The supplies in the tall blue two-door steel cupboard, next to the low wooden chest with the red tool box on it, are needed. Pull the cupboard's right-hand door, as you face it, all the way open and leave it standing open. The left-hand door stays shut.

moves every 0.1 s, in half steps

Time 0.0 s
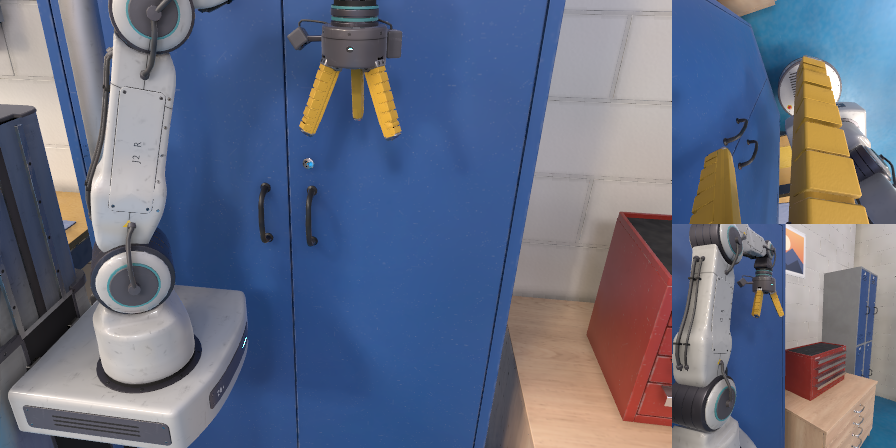C526 R508557438500600500485500401101e449514415

R502500498500500500460
R496504503502494498460
R490510512503486493460
R483514523506478487500
R476518532508472483460
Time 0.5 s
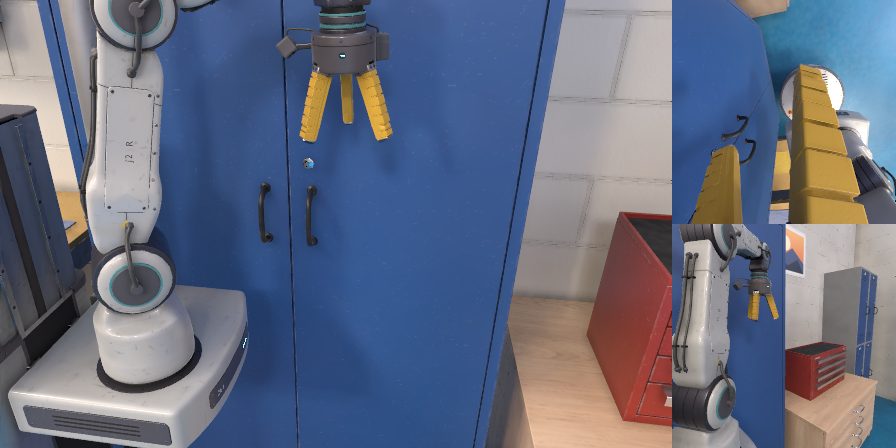C526 R506559442507600503498503400088e444513414

R471522537509466478460
R467526537509462476460
R465526537509462476465
R463526538509462478500
R461526538509462478500
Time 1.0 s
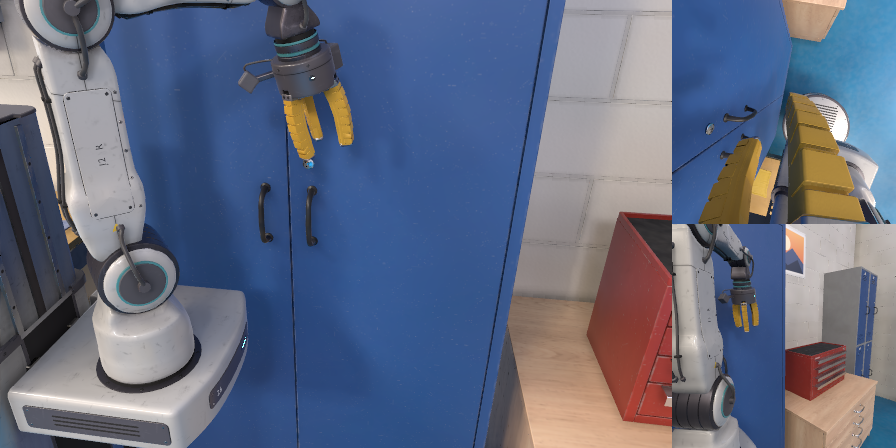C526 R498566451523596514530507405051e428512407

R459526536509462476500
R459524534511462476500
R457524535511462476500
R458524530509464478500
R461524526509468480500
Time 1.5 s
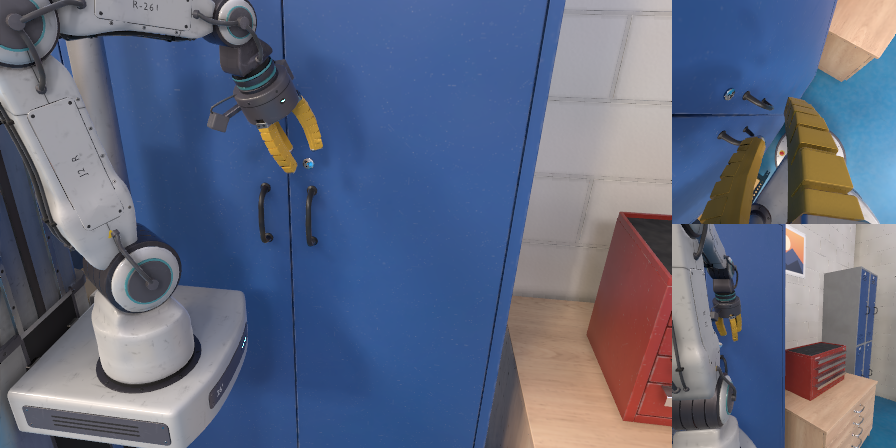C526 R487573460536588532563503422042e417515395

R469518521508474483500
R476514516506480487500
R485508508505488493500
R492502503
hold
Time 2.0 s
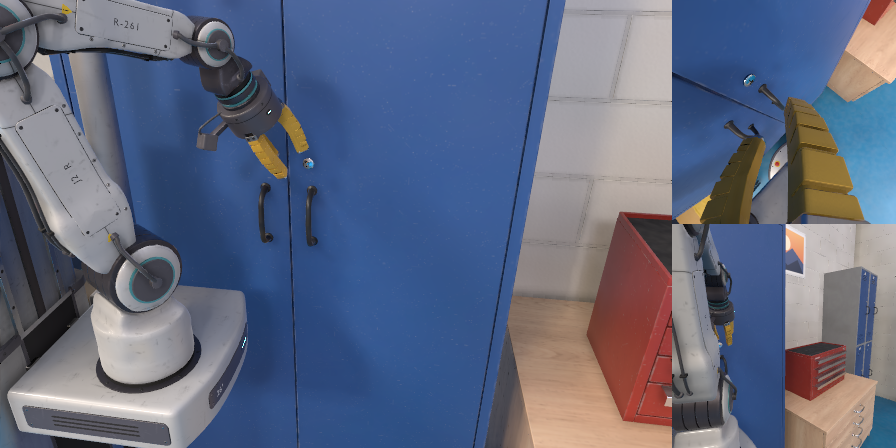C526 R481576464539582542574500433042e414517389

R502500500
hold
hold
R504500497500500500500
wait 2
R503500495
R503506495
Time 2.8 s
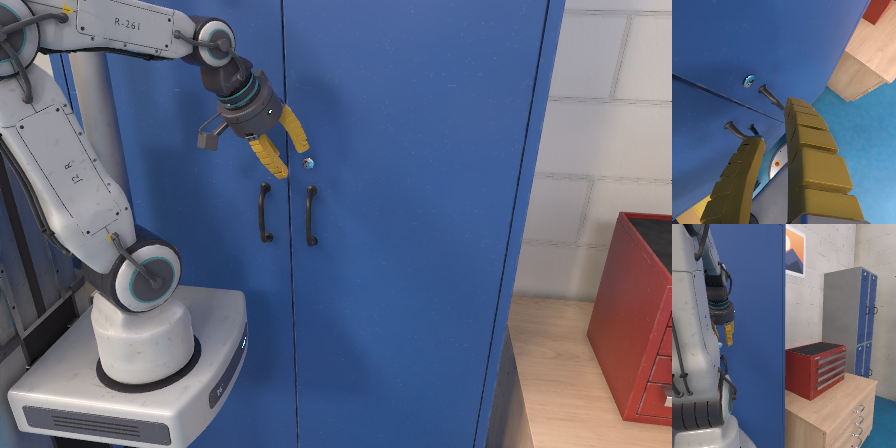C526 R481576464539582542574500433042e414517389

R502518498e500516500
R502532498e500534500
R504544497e500542500
R504548497e502540502
R502546498e502540502
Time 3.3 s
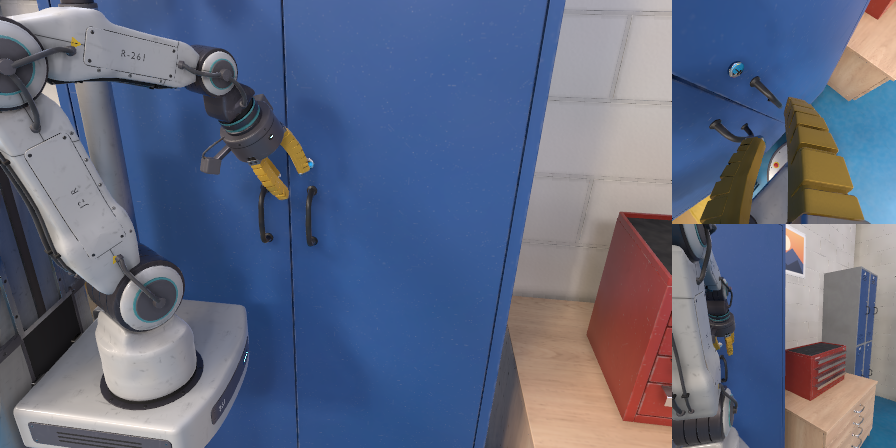C526 R481585464539582542574500433042e414524389

R502542498e500540500
R502538498e500540500
R502538498e500540500
R502538498e500540500
R502540498e500540500
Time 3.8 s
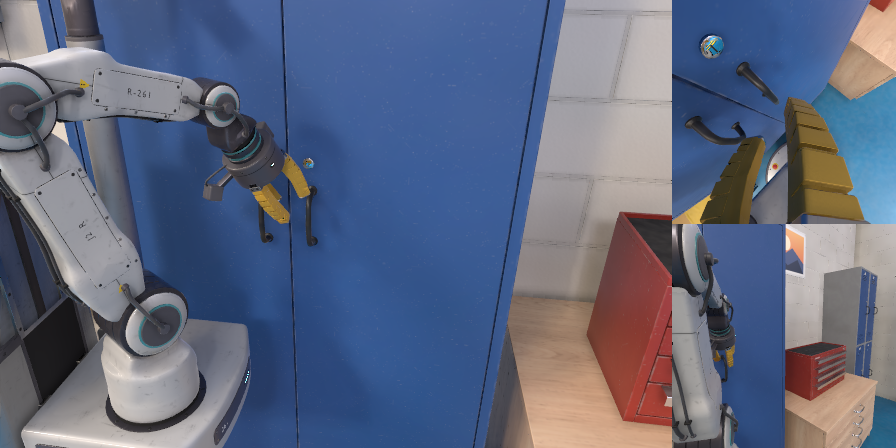C526 R481598464539582542574500433042e414535389

R502532498e500540500
R502518498e500532498
hold
hold
hold
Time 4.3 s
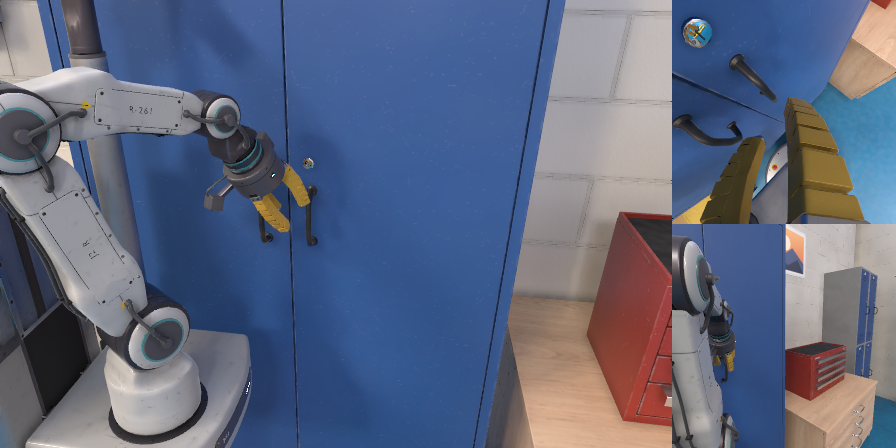C526 R481601464539582542574500433042e414542389

hold
R504502499
R514514510
R523526521502500500500
R531538532502500498500
R534544538504498497500
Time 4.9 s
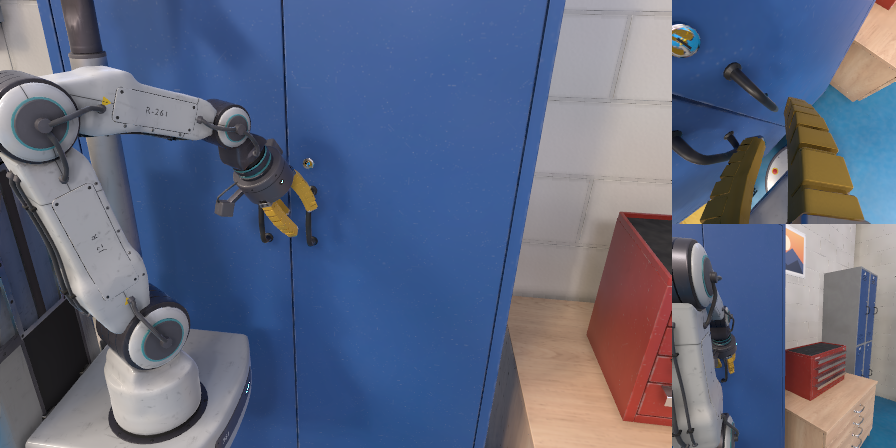C526 R485606468539581543574500433042e419539394

R533544536
R529536530502500498491
R522528525
R515522522502498498500
R510512513
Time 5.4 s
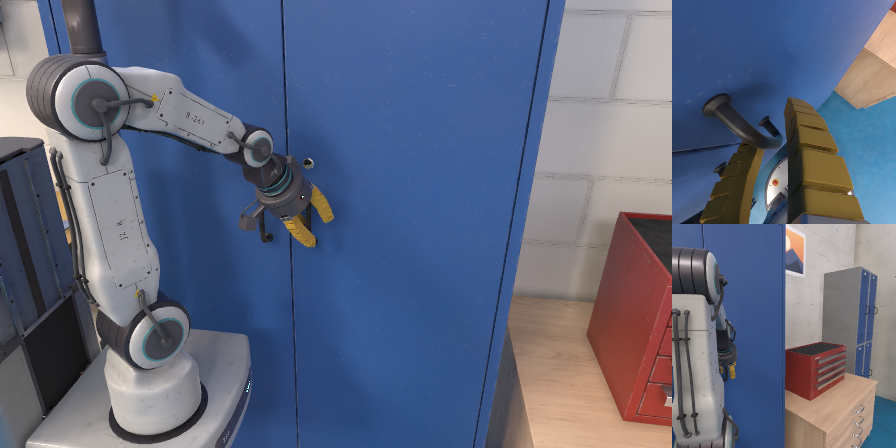C526 R492615477540580544575499434042e428537405

R503504504502500500500
hold
R502500498500500500465
R502500498
hold
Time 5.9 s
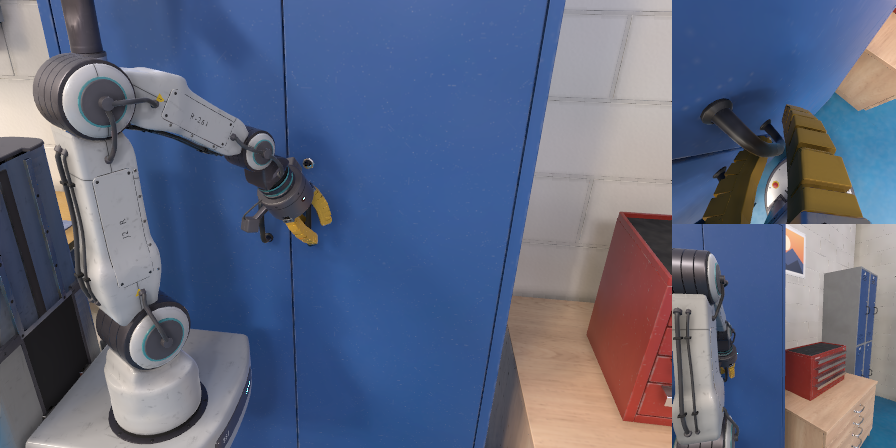C526 R493616478540580545575499434023e429537406

hold
hold
hold
hold
hold
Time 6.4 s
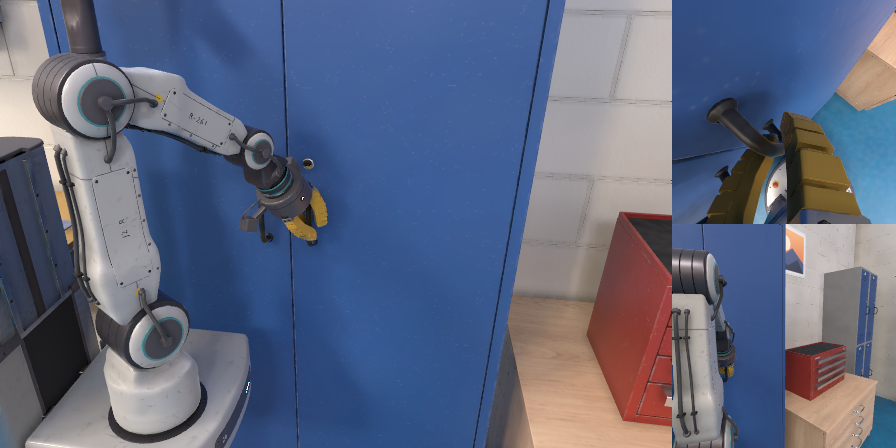C526 R492616478540580545575499434012e429537406

R503498481500502500500
R501498467502506500500
R501498453502510502500
R504500445500514502500
R508500432500518502500
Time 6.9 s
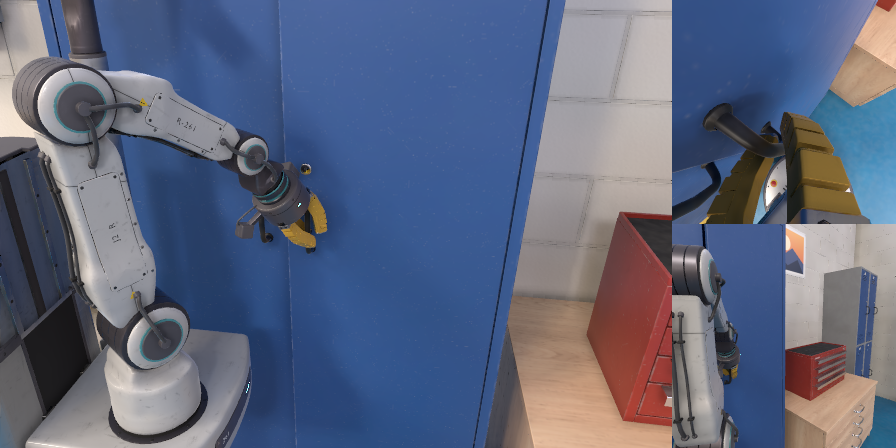C526 R492616469543580542571499430012e424538401

R511500424502522502500
R514500419502526500500
R516500419502528502500
R519500424500528502500
R520500430500528502521
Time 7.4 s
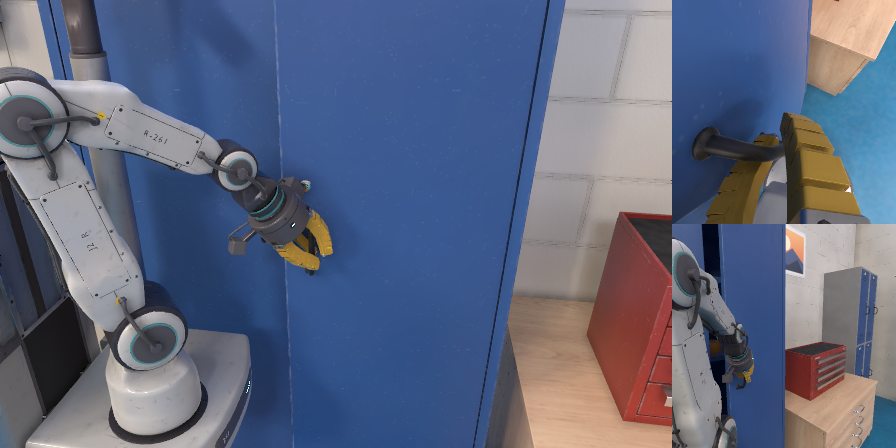C526 R496616449551580532554499416011e413540397

R519500439502526502500
R517500449502522502500
R513500462502516502500
R508500475502512500500
R506500485
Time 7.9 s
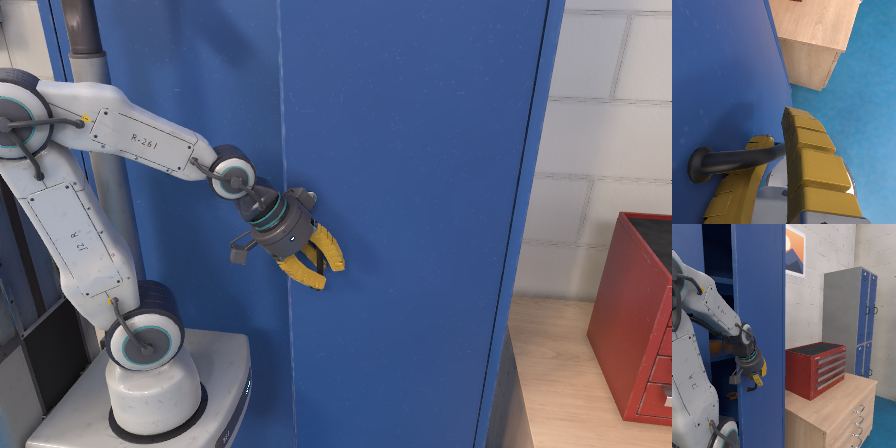C526 R499616438555580523539499408023e409541400

R503500490500502502500
R490504485497504507500
R476508475498506512500
R461514465495510519500
R452522465492508525500
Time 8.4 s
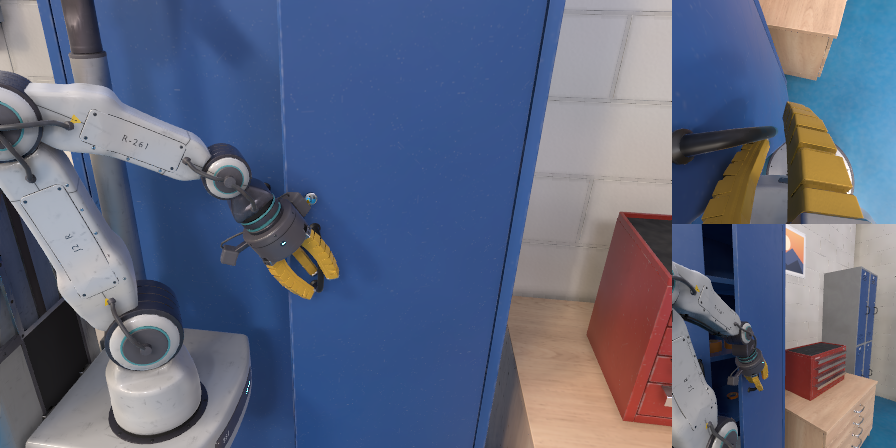C526 R494618432550585518534501406033e406542400

R451524481490500528500
R451524499490490526506
R447516512489480520500
R444508518490472516515
R444502520494468511500
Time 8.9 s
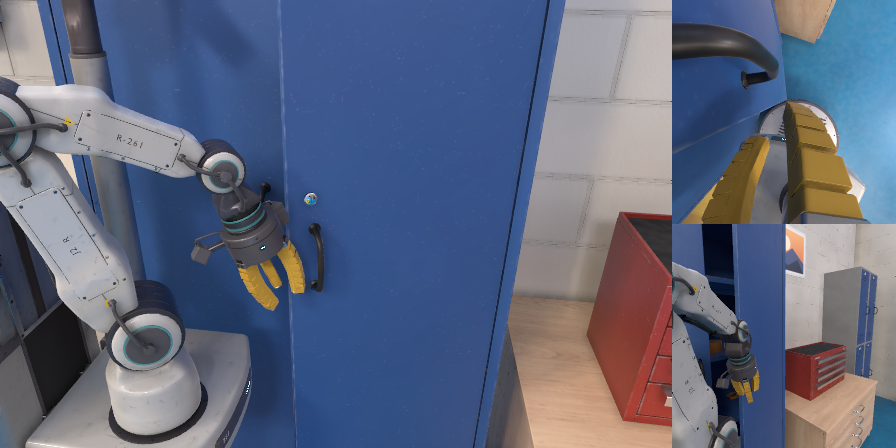C526 R481622432531594514542499409033e405543396

R447498524495468507524
R453496525496468503500
R459494526498466500517
R468492531500466498500
R475492536503468495513
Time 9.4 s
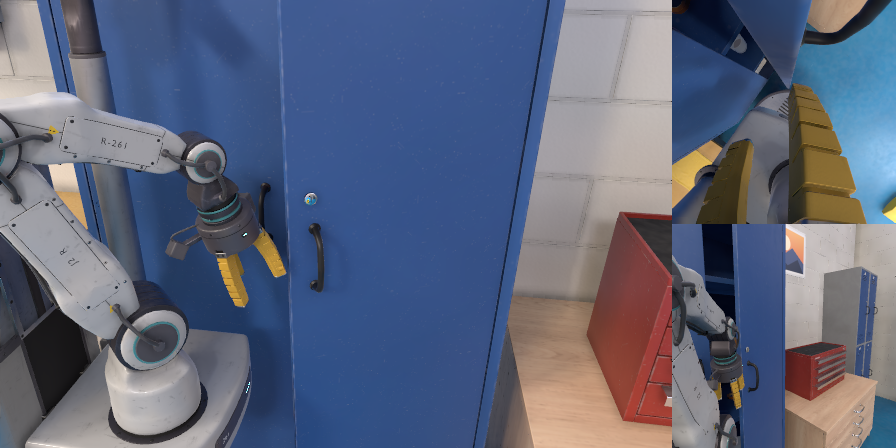C526 R468621439524595519570497429067e404545387

R488490542505472493500
R503490546509476491515
R521490547510488488500
R536490541513498490513
R538490527513506490500
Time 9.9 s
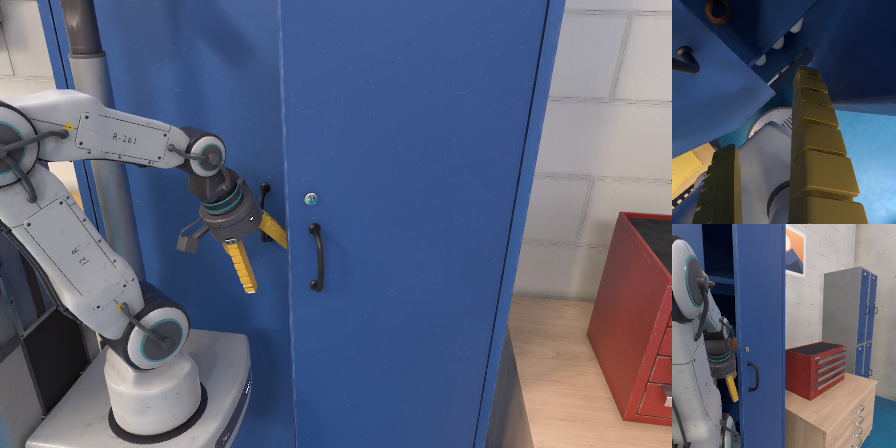C526 R471618450528591530580494441094e410543386

R534490509511512492500
R525490490509516495500
R521492477509518495500
R517498467506522499500
R519500463502524502500
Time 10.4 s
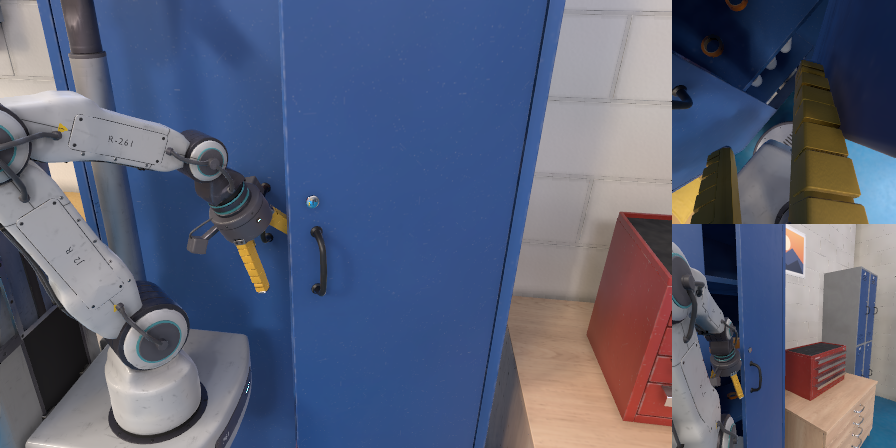C526 R477616448537587532570496429097e406544387

R524506460499526504500
R532510459499528506500
R542512457499530506500
R552510454501532504500
R568506454502534500500
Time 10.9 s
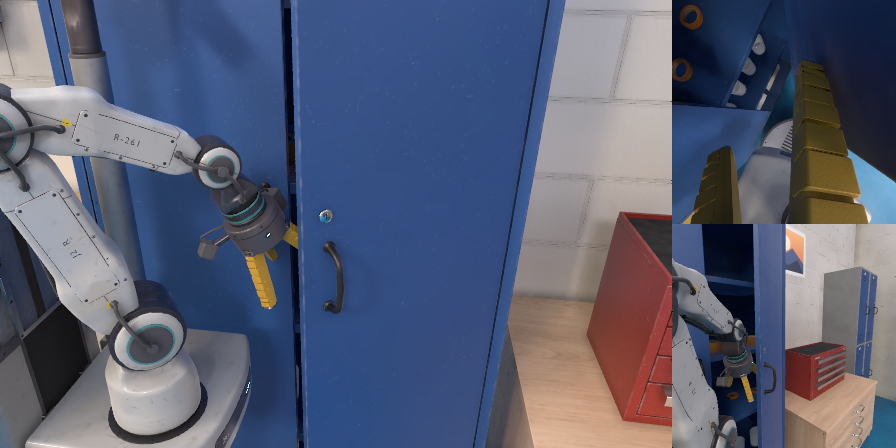C526 R486619438541589521549499413097e406542395

R584500455503534493500
R599494457504532489500
R605490458506528487500
R606490462504522485500
R606490464502518488500
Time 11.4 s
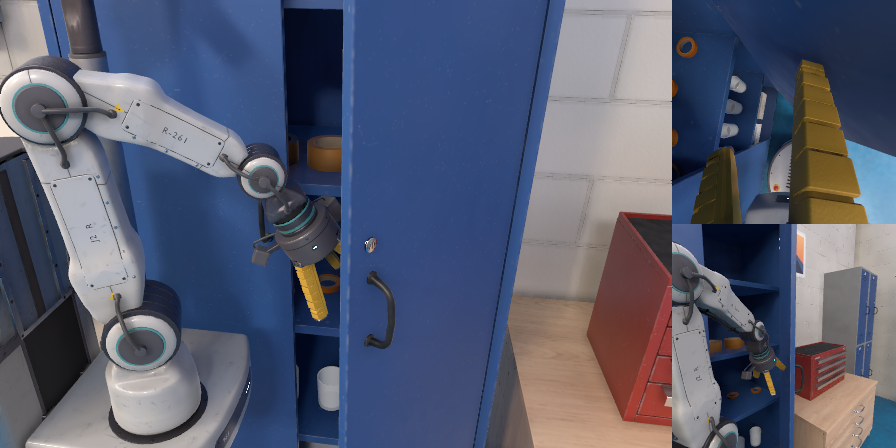C526 R511617428552584512523500403097e420538406

R608490466502516488500
R609490468502514488500
R607492470503512490500
R605492471503512490500
R599494473501510490500
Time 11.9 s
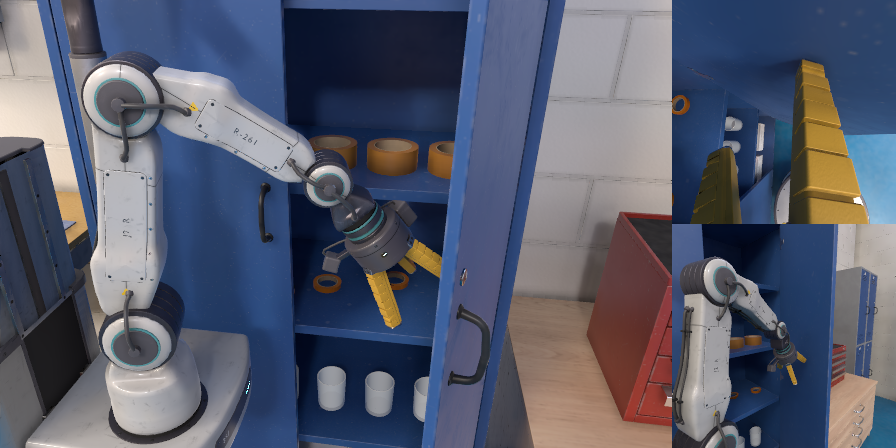C526 R539615421561579506510500400097e442538410

R591494475499506492500
R582496478499504496500
R574496481499504496500
R567496486500504498500
R559496487
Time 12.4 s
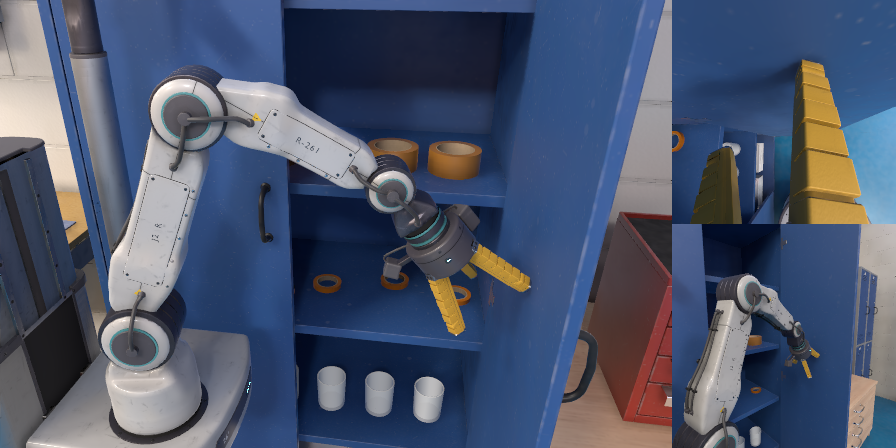C526 R559614416564576503506500400097e460542411

R551498491
R541500492
R533498493
R523498495
R514500496500500500500
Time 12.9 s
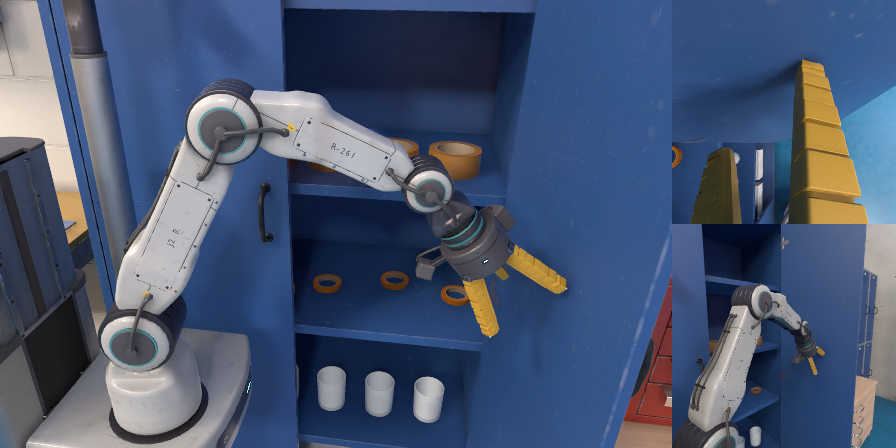C526 R572614415564577502505499400097e469546411

hold
hold
hold
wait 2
R496498501
hold
